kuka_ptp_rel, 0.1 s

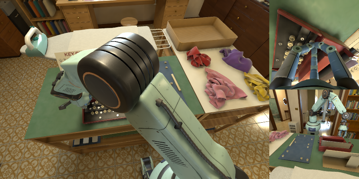R joints -50 39 92 -32 37 73, 406 424 903, 29 0 -96, 96 1 29, 0, tips 0 -7 148, 7 4 148, -7 4 148. Torso joints 277. Base. Head -8 56. Camera 42 200 1515, 55 -8 -83, -14 -99 0

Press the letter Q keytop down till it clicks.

PTP_REL {A1 0.02, A2 0.52, A3 -0.18, A4 -0.20, A5 -0.27, A6 0.25}
SET_thumb({thumb_x 0.0, thumb_y 1.6, thumb_z 0.0})
SET_index({index_x -1.3, index_y -0.2, index_z 0.1})
SET_middle({middle_x 1.4, middle_y -0.1, middle_z 0.1})
